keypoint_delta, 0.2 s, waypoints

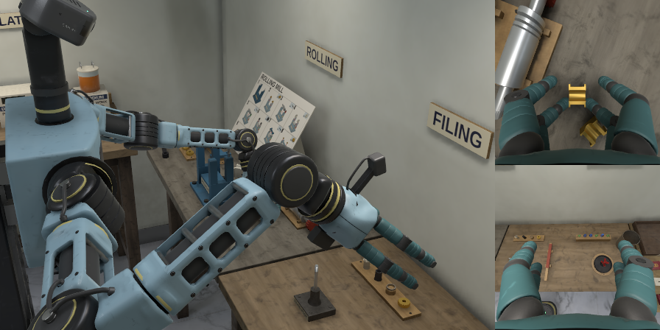R 198 450 675, 71 64 28, 36 1 -93, 112, tips 19 -66 131, 19 66 131, -19 66 131, -19 -66 131. L 48 857 1457, 28 91 -31, -74 0 -67, 58, tips 19 37 131, 19 -37 131, -19 -19 130, -19 18 130. Base. Camera 1681, 0 44 90, 100 0 0

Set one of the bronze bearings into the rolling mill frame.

R500500500t500500500i500500500m500500500r500500500 L498465503498500494504500501t500500500i500500500m500520491r500480491 B499500500
